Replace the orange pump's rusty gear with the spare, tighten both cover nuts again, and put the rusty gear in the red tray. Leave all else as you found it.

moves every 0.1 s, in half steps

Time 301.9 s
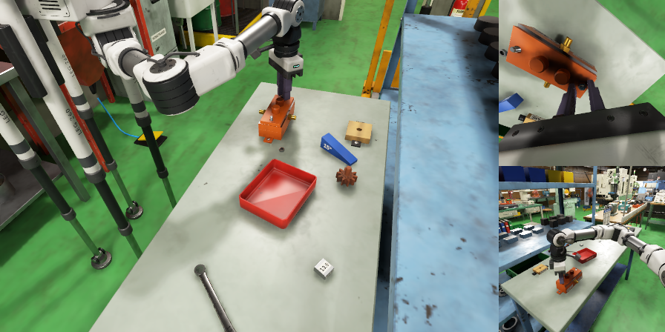C543 R526620454500600500452500588022e463574389

R500500500500444500500
R500500500500480500500
hold
R500500500500500500487
hold
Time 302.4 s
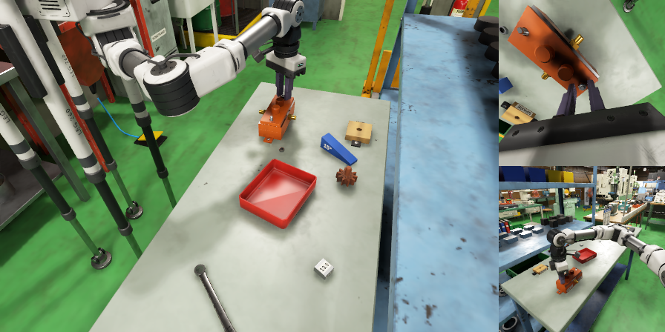C543 R526620454500600500438500578022e463574389

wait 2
R502500500
R502500500500500500495
hold
R502500500500500500504
hold
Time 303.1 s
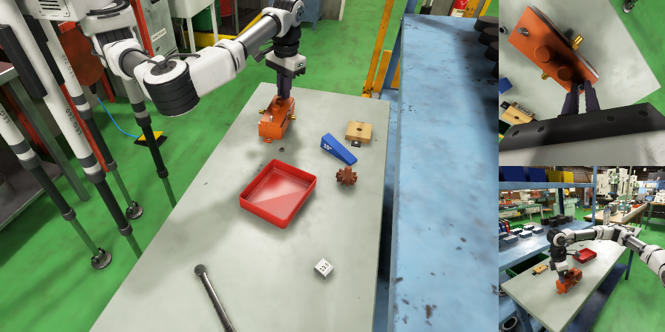C543 R526620454500600500438500578012e463574389

hold
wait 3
R502500500500540500500
R502500500500580498500
R502500500500600498500
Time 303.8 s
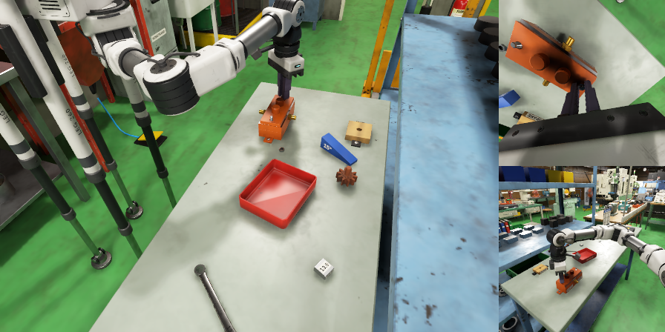C543 R526620454500600500462500592012e463573389

R502500500500608498500
R502500500500612498500
R502500500500614498500
R502500500500614500500
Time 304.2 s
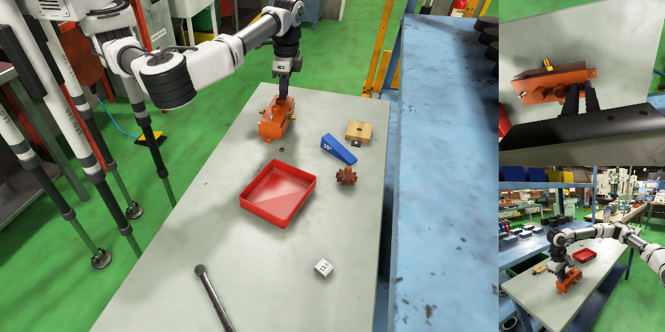C543 R526620454500600500540500592012e463570389

R502500500500612500500
R502500500498612499500
R502500500498614499500
R502500500500614498500
